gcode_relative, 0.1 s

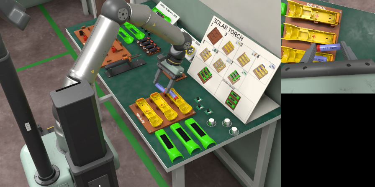R 165 -431 88, 2 48 -88, 96 24 16, 64. Camera -1019 140 1206, 70 -28 -66, -44 -90 -9

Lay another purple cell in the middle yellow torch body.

G91 G1 X-7.4 Y6.4 Z-1.1 A2.3 B2.1 C-3.1 S55.7
